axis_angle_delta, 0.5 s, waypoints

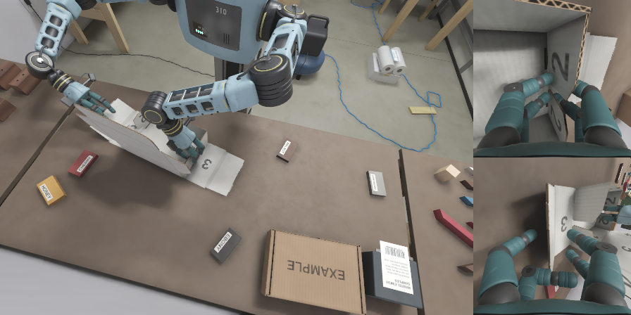R 480 -255 842, 0 74 -67, 0 67 74, 43, tips 19 -30 131, 19 30 131, -19 30 131, -19 22 85. L 472 110 828, 0 40 -92, 0 92 40, 0, tips 20 8 130, 19 -5 128, -19 -9 131, -19 7 129. Base. Camera 728 349 1489, -43 -15 -89, -43 90 6

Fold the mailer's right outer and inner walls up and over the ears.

right position: -0.1 0.0 0.0; gripper: 4.0; thumb: 0.0 0.4 0.0; index: 0.0 -0.4 0.0; middle: 0.0 0.0 0.0; ring: 0.0 0.0 0.1
left position: -0.1 0.1 -0.2; rotation: 0.98 0.13 0.16 0.3; thumb: 0.0 -2.0 -1.3; index: 0.0 1.1 -0.4; middle: 0.0 0.8 -0.3; ring: 0.0 -1.5 -0.8
base: 0.0 0.0 0.0
